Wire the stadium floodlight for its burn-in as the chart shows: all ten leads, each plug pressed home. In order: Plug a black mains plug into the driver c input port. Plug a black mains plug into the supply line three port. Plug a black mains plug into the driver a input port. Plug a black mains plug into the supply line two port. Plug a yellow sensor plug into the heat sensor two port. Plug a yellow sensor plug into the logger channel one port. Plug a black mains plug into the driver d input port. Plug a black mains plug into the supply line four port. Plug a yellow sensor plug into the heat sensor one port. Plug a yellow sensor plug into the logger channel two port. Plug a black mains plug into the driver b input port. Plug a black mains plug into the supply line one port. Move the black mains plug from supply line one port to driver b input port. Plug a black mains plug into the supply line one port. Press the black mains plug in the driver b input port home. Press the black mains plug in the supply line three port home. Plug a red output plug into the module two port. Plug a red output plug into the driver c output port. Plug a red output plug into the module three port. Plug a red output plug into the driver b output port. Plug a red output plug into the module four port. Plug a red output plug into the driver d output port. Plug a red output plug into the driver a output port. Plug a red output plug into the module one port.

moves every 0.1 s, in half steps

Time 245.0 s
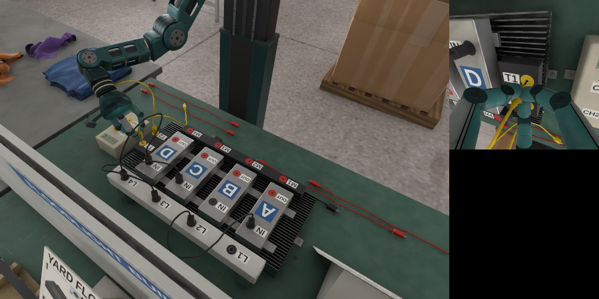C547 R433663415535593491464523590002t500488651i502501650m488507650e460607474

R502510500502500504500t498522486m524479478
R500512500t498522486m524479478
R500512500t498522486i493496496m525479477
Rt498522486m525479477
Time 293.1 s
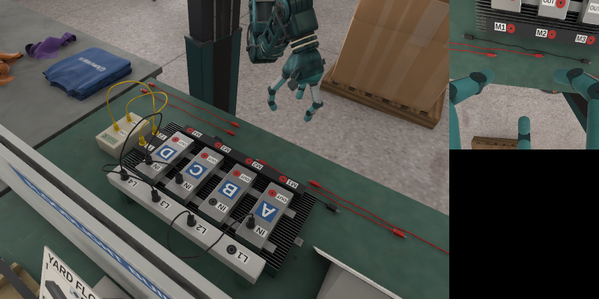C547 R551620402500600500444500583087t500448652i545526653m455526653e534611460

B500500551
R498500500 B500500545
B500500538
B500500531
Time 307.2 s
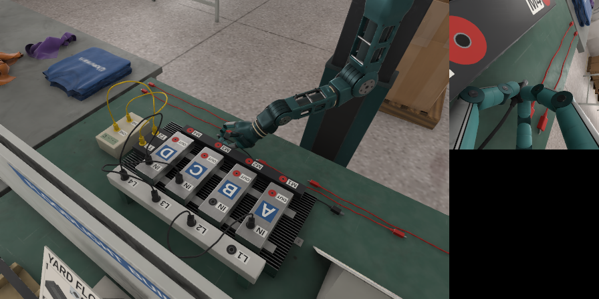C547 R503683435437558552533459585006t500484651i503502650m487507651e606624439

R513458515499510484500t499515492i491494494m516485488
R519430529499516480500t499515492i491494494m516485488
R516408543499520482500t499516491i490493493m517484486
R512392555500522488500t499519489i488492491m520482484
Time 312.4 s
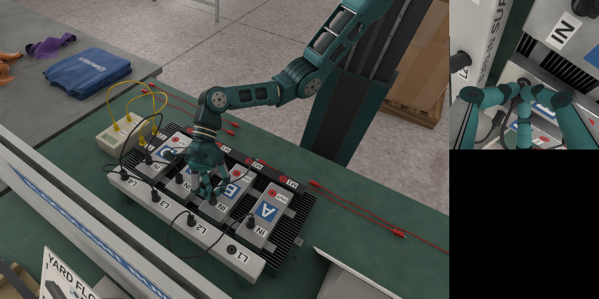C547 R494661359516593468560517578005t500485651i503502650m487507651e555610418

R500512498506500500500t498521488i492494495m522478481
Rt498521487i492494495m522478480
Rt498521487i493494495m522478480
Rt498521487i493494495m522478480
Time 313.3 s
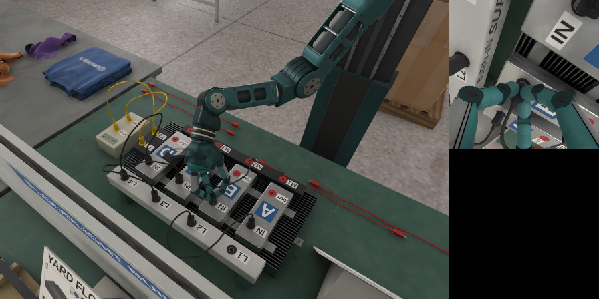C547 R494662359518593469560515578008t500483651i503502650m486508651e554609417

Rt500499500i502501500m499501500
R500500500t500498500i502501500m499501500
R502498500t500495500i506504501m496502500
R502496500t500493501i512507502m495503501
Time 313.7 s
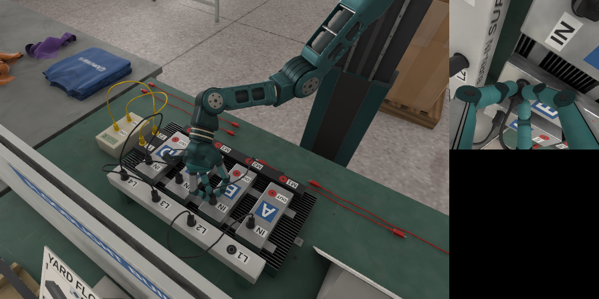C547 R493662359519593468560514578013t500480651i506503650m484509651e554609417

Ri513507502
Rt500498501m499501501
Rt500501501i506503501
hold
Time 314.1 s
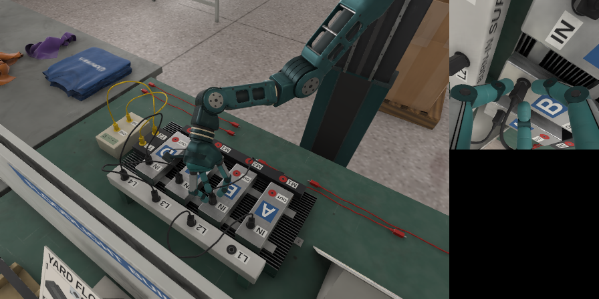C547 R494662359519593468560514578028t500476652i518510652m480511652e554609417

Rt500502500
R500498500502500500500t500501500
R500492496512500506500
R502484494522500513500
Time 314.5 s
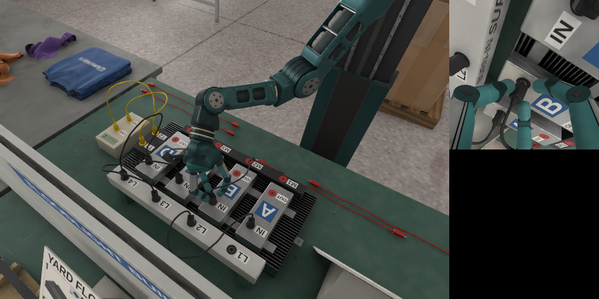C547 R493661359518594471560513579028t500477652i519511652m481511652e554609417

R506480490529500517500
R509482486533502519500
R509488482533502519500
R507492480527500517500t500503500i498499500m502499500
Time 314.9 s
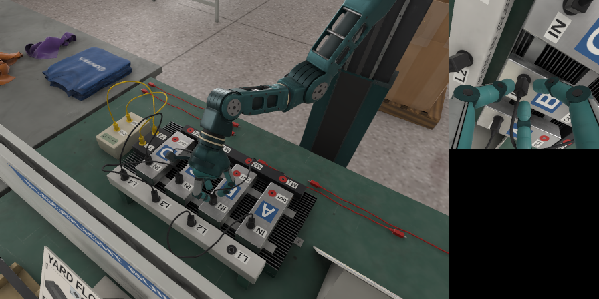C547 R495658357504600493560503580028t500477652i519511652m481511652e558609411

R505496486518500511500t500505500i496498500m504498500
Rt500505500i496497500m504498500
Rt500505500i496497500m504498500
Rt500505500i496497500m504498500
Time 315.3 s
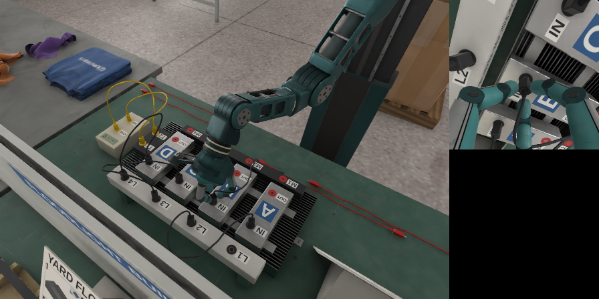C547 R495657355500600500560500580019t500482652i516509653m485509652e559609408

Rt500505500i495497500m504498500
Rt500505500i495497500m504498500
Rt500505500i495497500m504497500
Rt500505500i495497500m505497500
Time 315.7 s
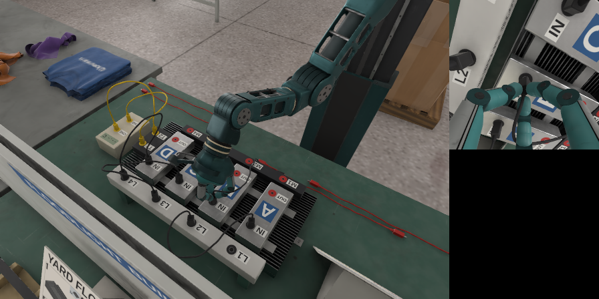C547 R495657355500600500560500580008t500489653i510506653m489507653e559609408

Rt500503500i499500500m505497500
Rt500502499i497498499m503498499
Rt500508496i490494495m510494494
Rt500510495i488493493m512493492
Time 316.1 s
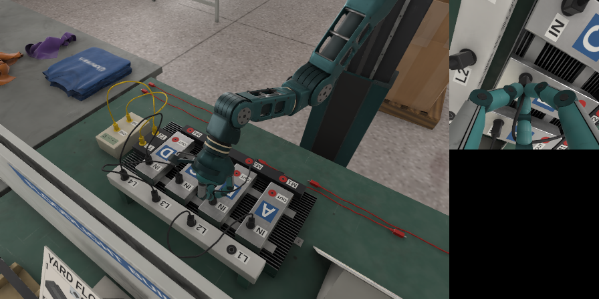C547 R495657355500600500560500580004t500490653i508505653m489506654e559609408

Rt500511495i488493493m513492492
Ri487493492m515492491
Rt500512494i486492492m516491491
Ri485491491m517490490
Rt500514493i484491490m518490489
R498504502t500514492i483490489m519489488
R498506504t500515492i482490488m520489487
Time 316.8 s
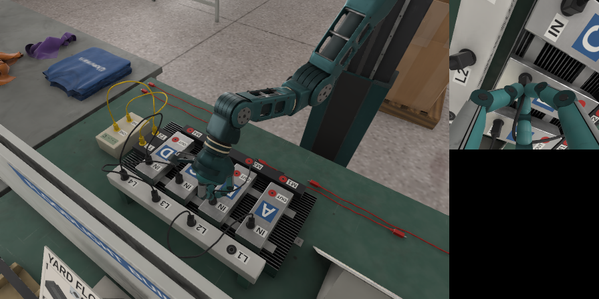C547 R495657356500600500560500580004t500490653i508505653m489506654e559609408

R498510504t500516491i481489487m521488486
R498514504t500517490i480488486m522487485
R498516502t500518490i479488485m523487484
Rt500518489i478487484m524486483
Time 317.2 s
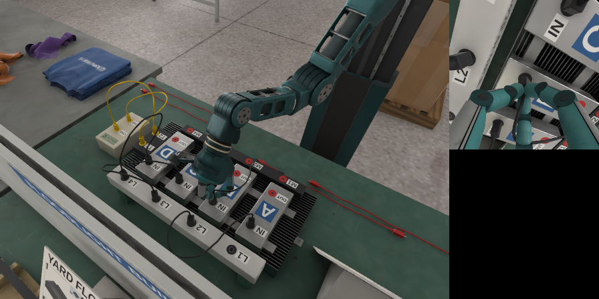C547 R495657356500600500560501580004t500491653i508505653m489506654e558609408

Rt500519489i477487483m525486482
Rt500520488i476486482m526485481
Rt500521487i475486481m527485480
R498524502i474485480m528484479
R500532500t500522486i473485479m528484478
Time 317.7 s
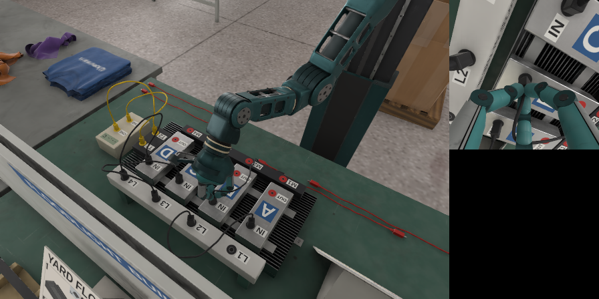C547 R495657356499600500560501580004t500491653i508505653m489506654e558609408

R500536500t500523485i473484478m529483477
R500534500t500524485i472484477m530483476
Rt500525484i471483476m531482475
Ri470483475m532482474
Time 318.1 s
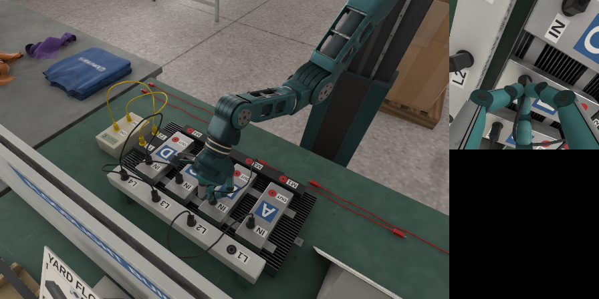C547 R495658356499600499560501580004t500491653i508505653m489506654e558609408

R500534498t500526483i469482474m533481473
Rt500527482i468482473m534481472
R500532498i468481472m534480471
R500516498t500528481i467481471m535480470
R500502498t500529480i466480469m536479468
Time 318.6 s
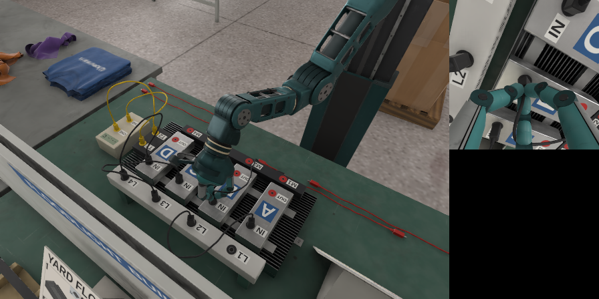C547 R495658356499600500560501580004t500491653i508505653m489506654e558609408

R500498498
R500496500t500530479i465480467m537479466
hold
hold
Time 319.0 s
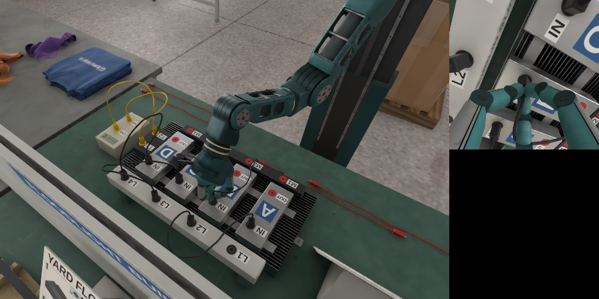C547 R495658356500600500560500580004t500491653i508505653m489506654e559609408

hold
R500494500
R500492500
hold
hold
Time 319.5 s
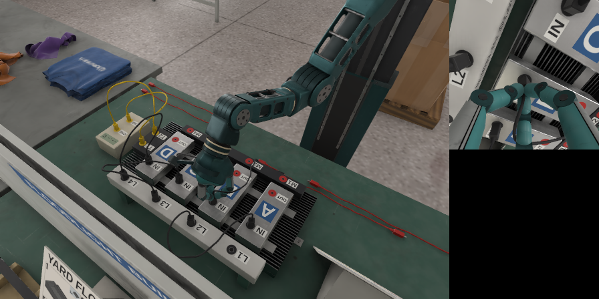C547 R495658356500600500560500580004t500491653i508504653m489506654e559609408

R500504500
R500514500
R502516502
hold
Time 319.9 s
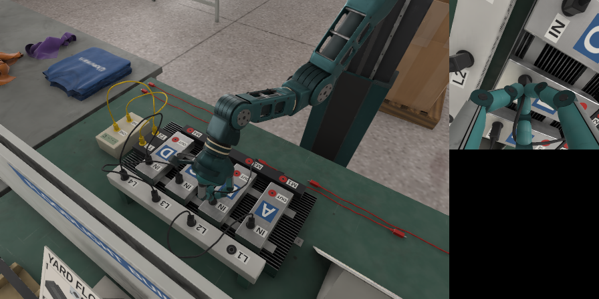C547 R495658356499600500560501580004t500491653i508504653m489506654e559609408

R500508500t500521486i474485478m528484477
R500504500t500502495i494497493m508495492
R500502500t500488499i510506499m493504498
Rt500486500i513507500m490506499
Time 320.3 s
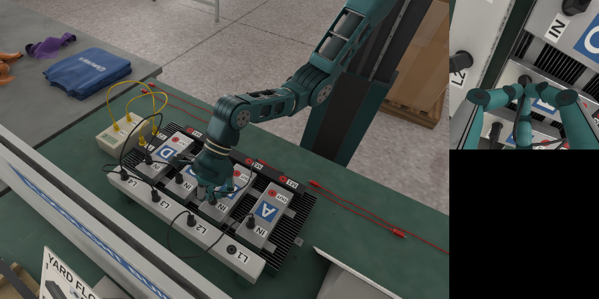C547 R495659356500600500560500580006t500489651i509505651m489507652e559609408

Rt500486502i514508502m489506501
Rt500494501i507504501m491505501
Rt500499501m494503501
Rt500501500i499500500
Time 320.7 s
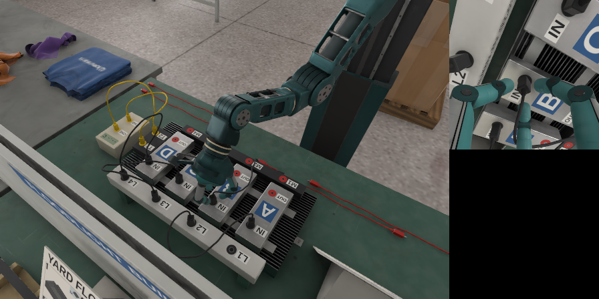C547 R495658356500600500560500580032t500476653i521512652m478513652e559609408

R502502500
R502504500m499500500
R502504500m501500500
Rm501499500
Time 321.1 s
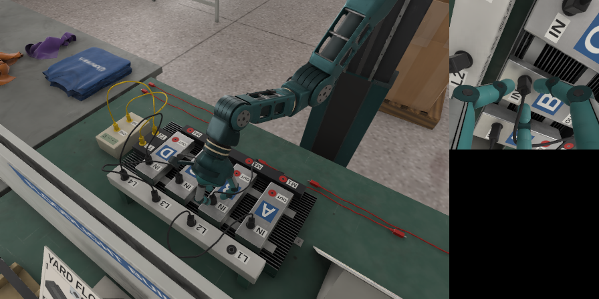C547 R495659356500600500560500580032t500477652i520512652m477513652e559609408

Rm502499500
Rm502499500
hold
R500494500m502499500
R500486500
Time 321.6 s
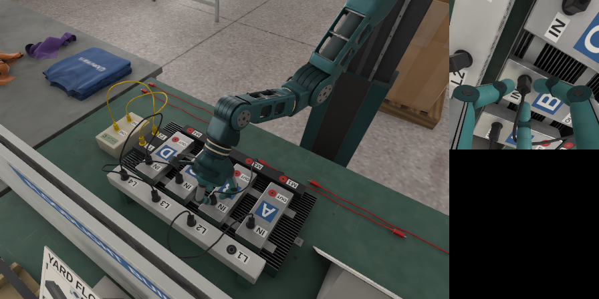C547 R495658356500600500560500580029t500477652i520512652m480512652e559609408

R500476500
R500472500
R498466502
R496462502t500496500i503502500m495503500
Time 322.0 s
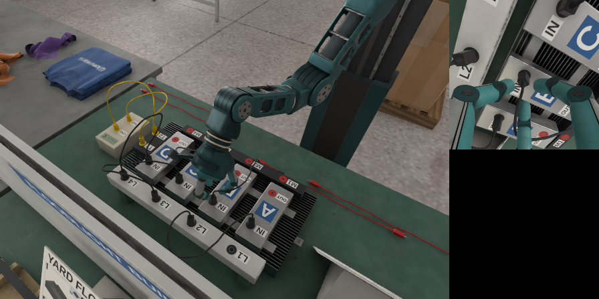C547 R495652356500600500560500580029t500477652i520512652m481511652e558609408

R496456502t500490500i508505500m489506500
R496452502t500486500i513507500m482510500
R494450504t500483500i515509500m483510500
R494448506500500498500t500482500i516509500m485509500
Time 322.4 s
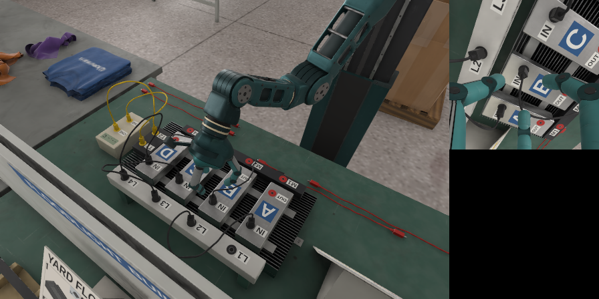C547 R494642357500600500560500580064t500460653i533519652m464521652e556607407

R492446508t500485500i514508500m489507500
R490444508
R488442508
R486442507
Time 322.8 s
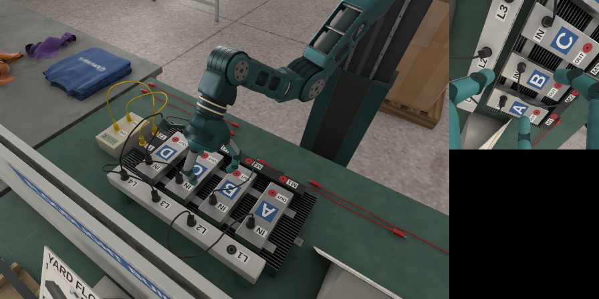C547 R492630358500600500560500580086t500448653i544526652m455526653e552603405

R486442509
R484444511
R483444513
R484448511
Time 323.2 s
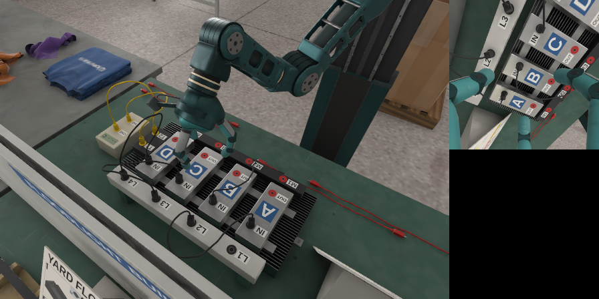C547 R488619361500600500560500580087t500448653i545526652m455526652e546598404

R484452511
R484458511
R486464509
R490472508
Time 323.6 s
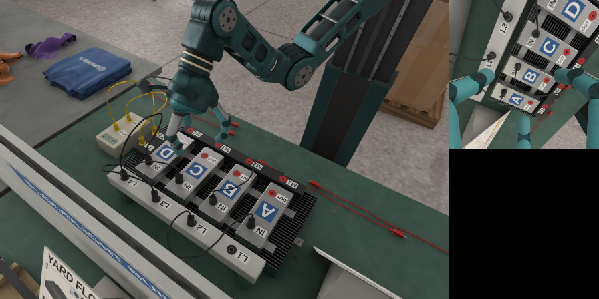C547 R485610363500600500560500580087t500448653i545526652m455526652e541593403

hold
hold
R500500500
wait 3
R500498500
hold
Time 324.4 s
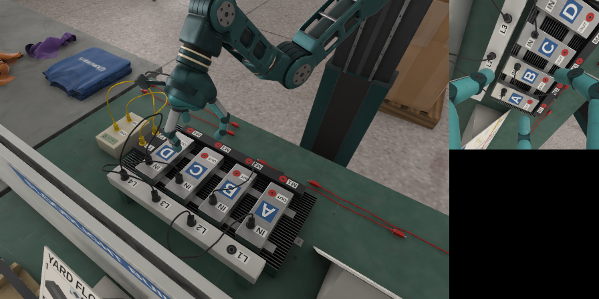C547 R485609363500600500560500580087t500448653i545526652m455526652e540592403

hold
hold
R518520511498488502500t500504500i497498500m503498500
R539542526496476504500t500510500i492495500m508495500
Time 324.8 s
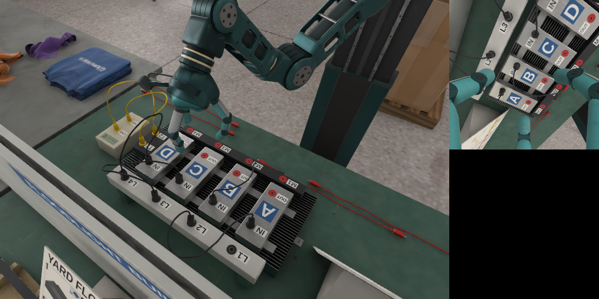C547 R487612364499600499555501583084t500450653i544525652m456525653e541593404

R560562542496470502500t500512500i490494500m510494500
R570568551496466502500t500512500i490494500m510494500
R576578551498464502500t500512500i490494500m510494500
R576584549500460502500t500512500i490494500m511494500
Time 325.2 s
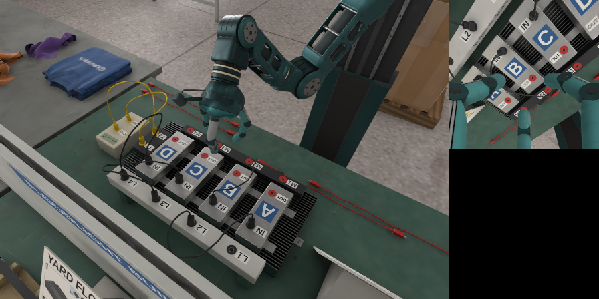C547 R501626374497600496533504594055t500466653i531518652m468518653e554608415

R578586547498456504500t500507500i490494500m511494500
R580586545494454508500t500506500i496497500m505497500
R584582543492456510500i496498500m504498500
R588576544492456510500t500509497i491495496m509495496
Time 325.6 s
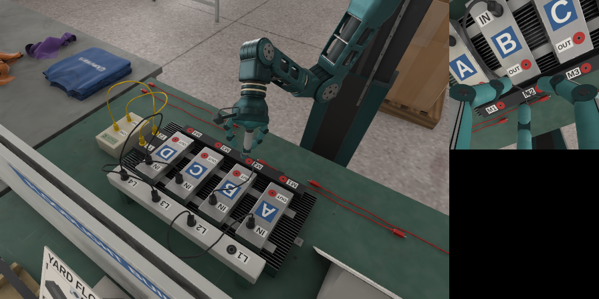C547 R518644384493599491501510600039t500473653i524514652m476514653e573620426

R590570548492458508500t500501500i498499500m502499500
R592566548496460506500
R594564550500464504500
R592566548502464502500
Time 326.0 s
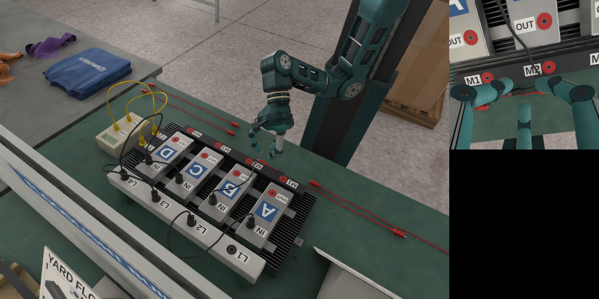C547 R537658394492599485473512596035t500474653i523513652m478513652e595624436

R582572543506464500500
R571578533506464500500
R547580514502468502500
R526576497500472504500
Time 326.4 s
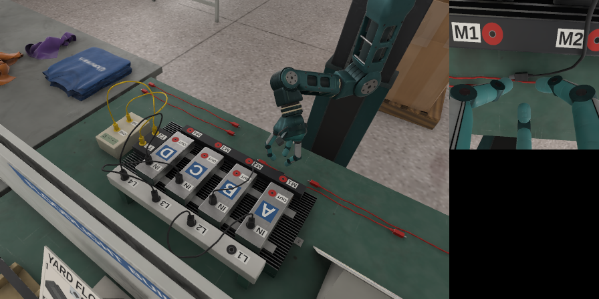C547 R550672400494599486453510588035t500474653i523513652m478513653e608624439

R508562488498482504500
R502548490498490504500
R500526494
hold
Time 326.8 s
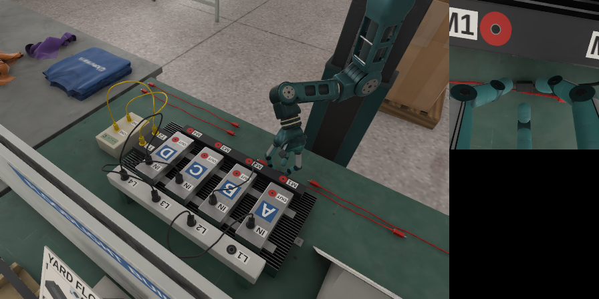C547 R551682398493598484444509583035t500474653i523513652m478513653e609624440

R500500500500500500500
hold
R498502500
R498512498506500496500
R498526498512502492500
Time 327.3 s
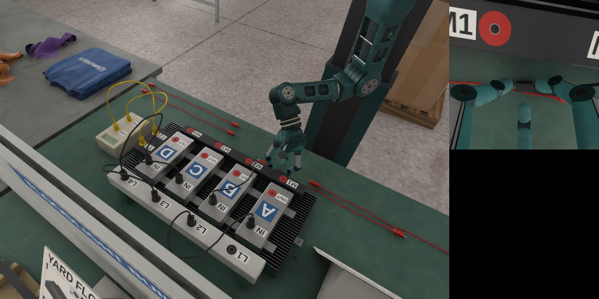C547 R551682398493599484444509583035t500474653i523513652m478513653e608624440

R498532498516502491500
R498532498514502491500
R498528498512502492500
R498522498512502494500
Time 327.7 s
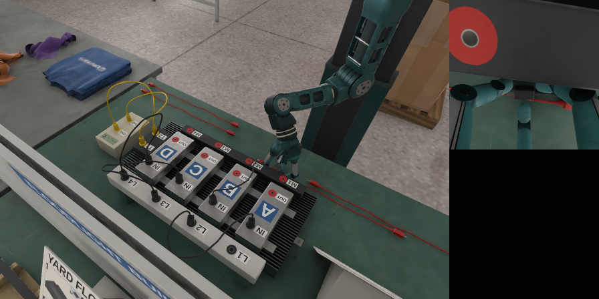C547 R551690397499600496446503584035t500474653i523513652m478513653e602624438

R500512498
hold
hold
Rt500503500i498499500m503499500
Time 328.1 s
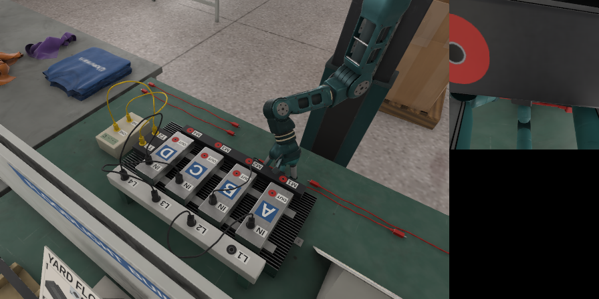C547 R551691397501600500446501584035t500474653i523513652m478513653e601624438

Rt500505500i496498500m504497500
Rt500505500
Rt500505500i496498500m505497500
Rt500505500i496498500m505497500
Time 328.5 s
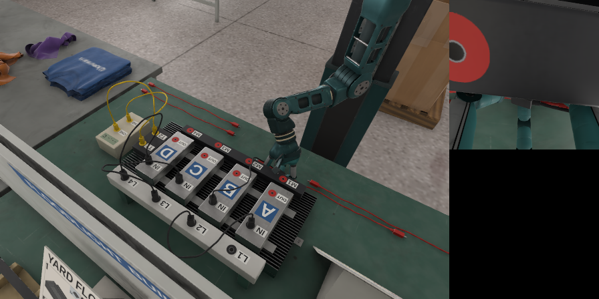C547 R551691397501600500446501584026t500480653i519511652m481511653e601624438

Rt500503500i496498500m505497500
Rt500499500i496497500m506496499
Ri496497500m507496499
Rt500502499i499499499m504498498
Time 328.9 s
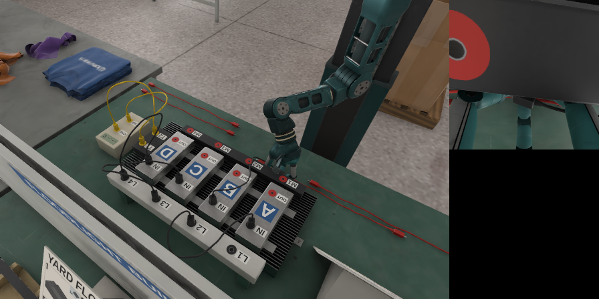C547 R551691398501600500447501585022t500480653i515509653m483510654e601624438

Rt500507498i494497497m508495496
Rt500511496i489494494m513492493
Rt500512495i487492493m516491491
R498498498
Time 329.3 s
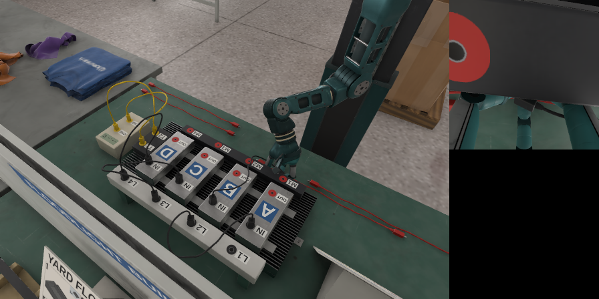C547 R551691397501600500446501584015t500485652i510506650m482510653e601624438

R498484500m517490491
R500468500t500509496
R502472500
hold
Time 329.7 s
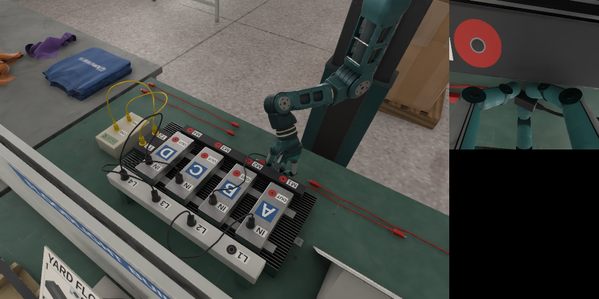C547 R551686397501600499446501584014t500485651i510506650m482510653e602624438

hold
hold
R495474516508492506500
R489444532513482517500
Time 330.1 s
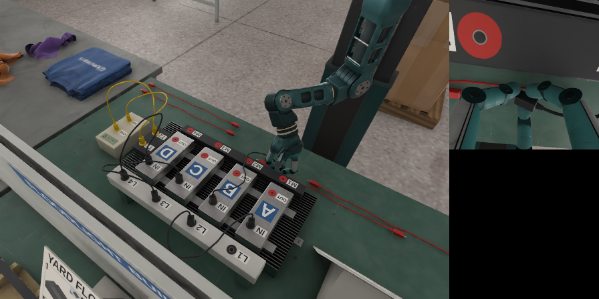C547 R550683399497600502443496582014t500485651i510506650m482510653e602624438

R473422537513472531500
R455416532508466542500
R433424515500464550500
R418438499492462556500
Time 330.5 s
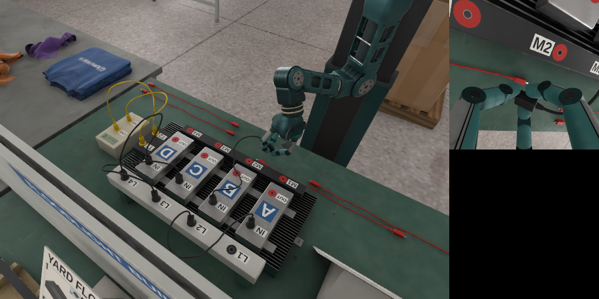C547 R538667404466594500430475567014t500485651i510506650m482510653e605624439

R409452484488462560500
R403460478486462561500
R403464478490464562500
R405468482493466564500
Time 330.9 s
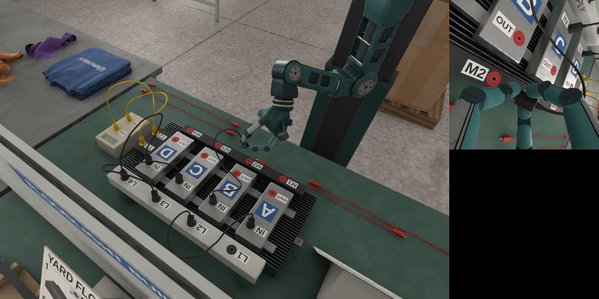C547 R517658399432571479431449551014t500485651i510506650m482510653e605624439

R410472490501468566500
R416476499507470566500
R428482507515472565500
R439488514524474563500
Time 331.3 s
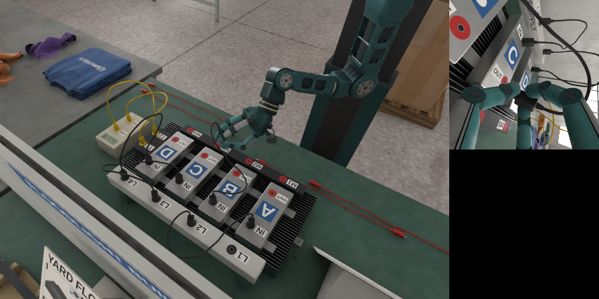C547 R500652399414536465452419533014t500485651i510506650m482510653e606624438

R455494516534474559500
R467498517540472554500
R482502511546470546500
R492504508550470542500
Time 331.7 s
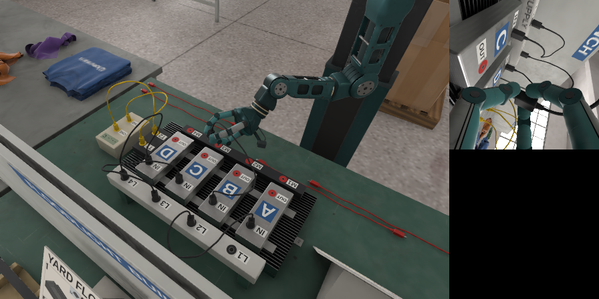C547 R494651401413515453483401500014t500485651i510506650m482510653e606624438

R502506502555468536500
R510506500555466530500
R514506501557464524500
R516506501559464518500
